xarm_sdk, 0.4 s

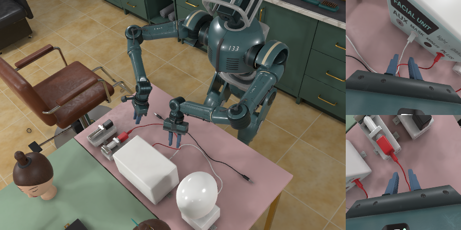R 508 -254 99, 32 -15 -94, -41 -91 0, 27. L 498 10 105, 39 15 -91, 38 -93 1, 27. Base. Camera 1087 741 1372, -42 -51 -75, -69 72 -10
right.set_servo_cartesian([507.7, -253.6, 98.6, 179.8, -20.5, -24.3])
right.set_gripper_position(205)
left.set_servo_cartesian([497.6, 10.5, 105.3, 179.5, -25.1, 22.4])
left.set_gripper_position(212)
base.move(0.0, 0.0, 0.0)

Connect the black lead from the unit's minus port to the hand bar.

right.set_servo_cartesian([470.5, -247.6, 104.3, 179.6, -20.5, -42.2])
left.set_servo_cartesian([463.3, 97.0, 106.9, 180.0, -24.8, 40.3])
base.move(-0.1, 0.0, 0.0)
